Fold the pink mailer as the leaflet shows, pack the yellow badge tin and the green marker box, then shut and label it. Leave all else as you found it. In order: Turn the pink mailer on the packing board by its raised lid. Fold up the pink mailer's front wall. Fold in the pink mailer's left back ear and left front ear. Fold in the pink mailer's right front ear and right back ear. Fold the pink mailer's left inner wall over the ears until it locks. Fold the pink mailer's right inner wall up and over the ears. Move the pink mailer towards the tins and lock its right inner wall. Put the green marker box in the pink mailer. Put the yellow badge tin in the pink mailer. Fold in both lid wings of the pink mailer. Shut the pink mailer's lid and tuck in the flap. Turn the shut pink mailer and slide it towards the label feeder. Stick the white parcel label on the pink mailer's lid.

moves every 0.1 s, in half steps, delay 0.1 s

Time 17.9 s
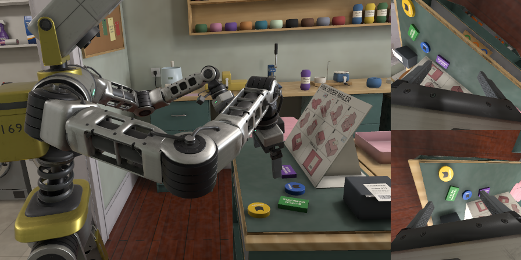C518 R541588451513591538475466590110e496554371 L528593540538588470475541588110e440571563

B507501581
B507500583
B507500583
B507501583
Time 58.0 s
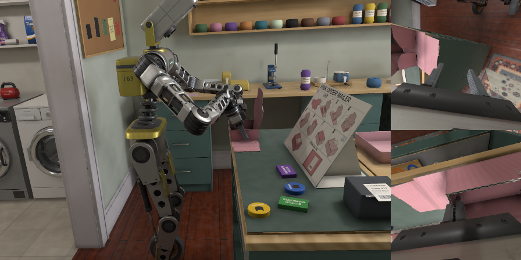C518 R550626601542591498504500600002e496584537 L552637685496575433505567574057e485583738

L497526456
L500510468
L499504488
L500500498
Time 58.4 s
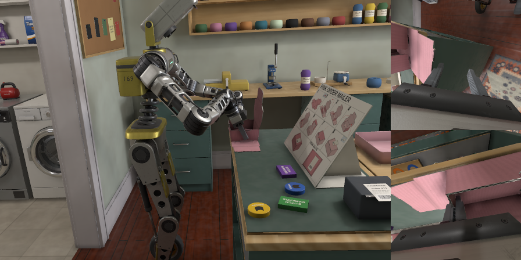C518 R550626601542591498504500600002e496584537 L551642678496574433504567574057e485587734

hold
hold
L496468498500498500500
L492436496502496500500
L493420488504498500500
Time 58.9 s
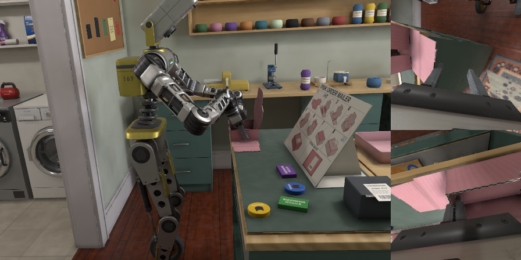C518 R550626601542591498504500600002e496584537 L551639678496574433504567574057e485586735

L496414474504500500500
L497412448496500500500
R500502498 L497418424488500501500
L497444410488500501500
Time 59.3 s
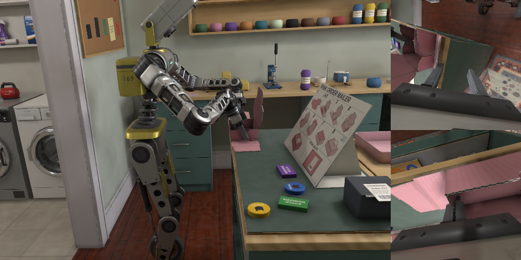C518 R550626601542591499504499600002e496584536 L550621672498575434503566575057e486582738

L495474408492500500500
L495496418
L498506432
L500508460
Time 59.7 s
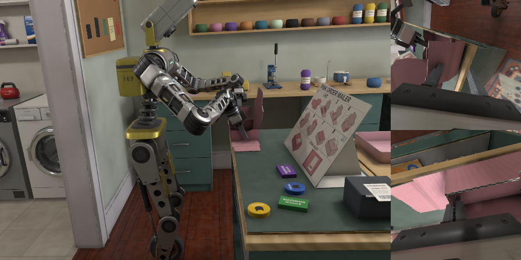C518 R550626601542591498504500600002e496584537 L549613653497571430503571571057e491585731

L499504484
hold
hold
hold
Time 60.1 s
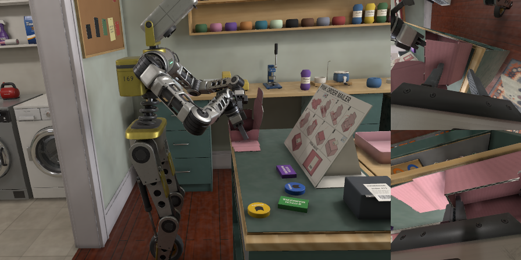C518 R550626601542591498504500600002e496584537 L549614647497571430502571571057e493587728

R500500500500500500507
R500502500
R500504500
R500506500
R500510500500502500507
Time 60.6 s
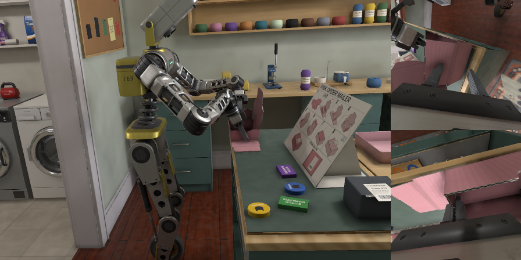C518 R550626601542591499504500600003e496584536 L549614647497571429502571571057e493587728

R500512500
L500502500500502500500
R500512500500500502507
hold
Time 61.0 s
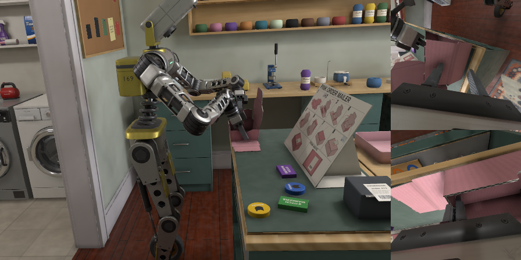C518 R550626601543590498504500600003e496584537 L549614647497571429503571571057e493587728

hold
hold
R500504500498500500490
R500502500
R500500500500500500500
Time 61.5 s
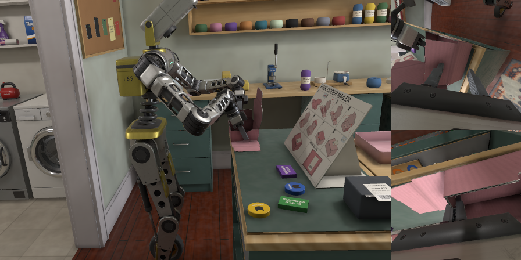C518 R550626601542591498504500600003e496584537 L549614647497571429503571571057e493587728

hold
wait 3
L497504482506498500500
L496510466514498499497
L496512462528500498500
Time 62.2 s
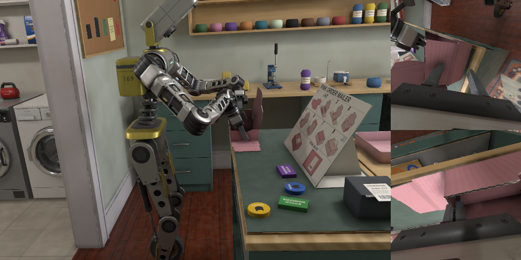C518 R550626601542591498504500600002e496584537 L549614646498572431502569572056e494587728

L496514470544500499493
L497518478556500499500
L499522490562500498492
L502524498564500498500
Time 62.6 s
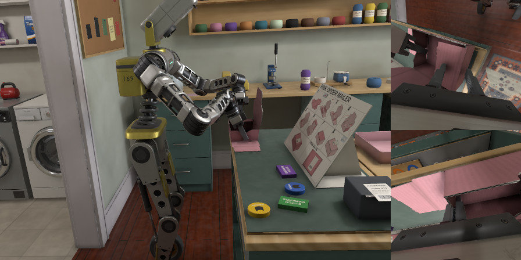C518 R550626600542591498504500600002e496584537 L548617640498589455503545589046e504585719

L502526504560500498497
L500526506544500497500
L500528508526500498497
L501524510
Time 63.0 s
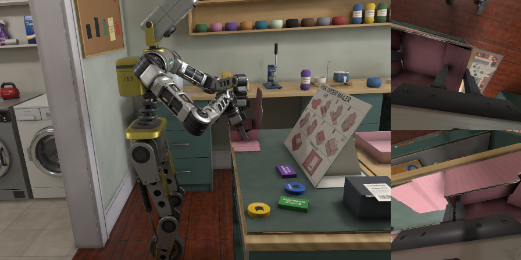C518 R550626601542591498504500600002e496584537 L548622640500600495503505600035e515580705

L500520506502500500495
L500514504
L500506502500500500486
L500500504
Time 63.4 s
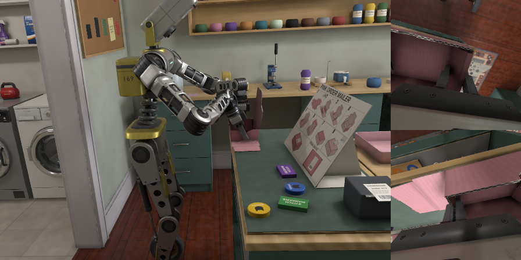C518 R550626601542591498504500600002e496584537 L548626641500600500503500600028e514581704

L500498504500500500490
L500498506502500500490
L500496506502500500492
L500496506502500500493
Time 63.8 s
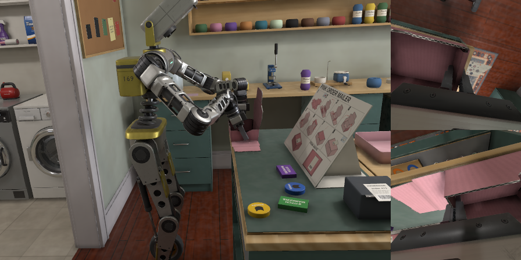C518 R550626601542591498504500600002e496584537 L548626642500600499503501600013e514581706

L500494502500500500495
L500496502500500500495
hold
hold
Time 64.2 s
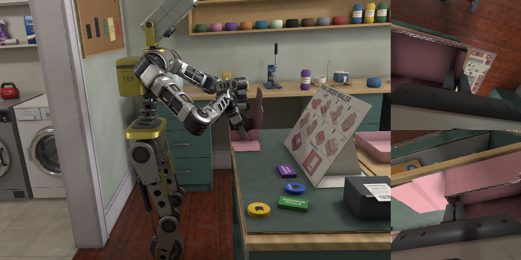C518 R550626601542591499504499600002e496584537 L548625643500600500503500600009e514581706

L500504500
L500510498
L500514500
L500516500
